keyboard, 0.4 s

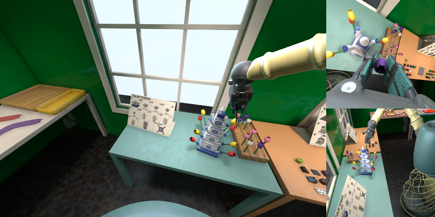R 386 361 472, 37 89 26, 92 -31 -24, 27. Base. Camera 793, 0 61 79, 100 0 0

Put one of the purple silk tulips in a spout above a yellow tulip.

> a108 r13 s17 i3 l8 x3
